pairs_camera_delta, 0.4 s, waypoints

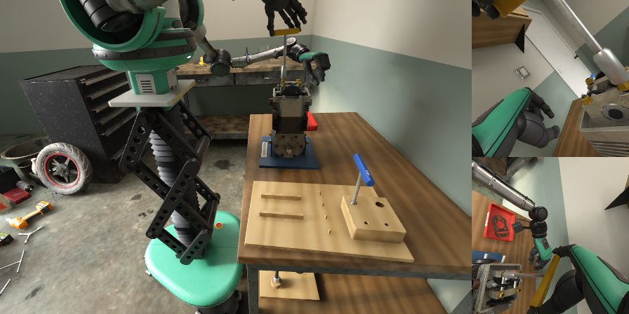R 163 -422 746, 37 91 17, 70 -40 59, 96, tips 23 -13 121, 22 116 120, 4 116 125, -16 130 111, -33 115 94. L 314 -289 839, 30 95 -5, -27 14 95, 7, tips 15 -32 124, 15 -62 125, 6 -44 74, -10 -40 66, -22 -39 60. Base. Camera 1242, -6 -86 -51

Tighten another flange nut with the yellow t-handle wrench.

R: position x=+0 y=-4 z=-2 rotation rx=+0.0 ry=+0.0 rz=+0.0 thumb thumb_x=-1 thumb_y=+10 thumb_z=+3 index index_x=+0 index_y=+0 index_z=+0 middle middle_x=+1 middle_y=-13 middle_z=+3 ring ring_x=+0 ring_y=+0 ring_z=+0 little little_x=-1 little_y=+1 little_z=-1 | L: position x=+0 y=+0 z=+0 grip=+1 thumb thumb_x=+0 thumb_y=+0 thumb_z=+0 index index_x=+0 index_y=+0 index_z=+0 middle middle_x=+0 middle_y=+0 middle_z=-1 ring ring_x=+0 ring_y=+0 ring_z=+0 little little_x=+0 little_y=+0 little_z=+0
